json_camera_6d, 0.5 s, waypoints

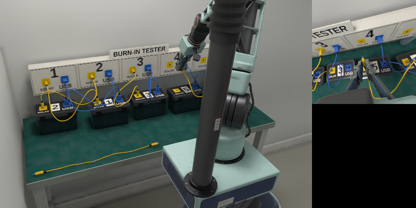R 114 -179 1375, -27 49 83, 89 -20 41, 10. Camera 795, 4 -85 -52
{"arm": {"position": [0.114, -0.179, 1.375], "rotation": [-0.370, -0.846, 0.385, 0.889, -0.203, 0.409], "gripper": 0.010}}

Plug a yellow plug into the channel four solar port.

{"arm": {"position": [0.097, -0.180, 1.419], "rotation": [-0.301, -0.857, 0.418, 0.929, -0.166, 0.330], "gripper": 0.000}}
